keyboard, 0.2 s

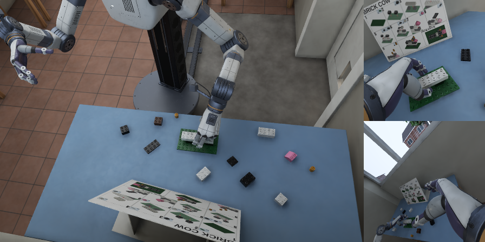R -548 661 643, 93 19 -30, -31 3 -95, 96, tips 15 -12 123, 21 106 124, 4 106 125, -13 107 122, -28 104 102. L -24 957 487, -33 95 -1, 21 9 97, 44, tips 15 -17 124, 24 -76 125, 6 -76 125, -10 -42 61, -21 -39 55. Base. Camera 1002, -8 86 51, 100 9 0

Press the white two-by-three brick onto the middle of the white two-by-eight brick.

L> r1 z2 thumb 0 2 1 index 0 -3 1 middle 0 -2 1 ring 0 1 2 little 0 -1 2
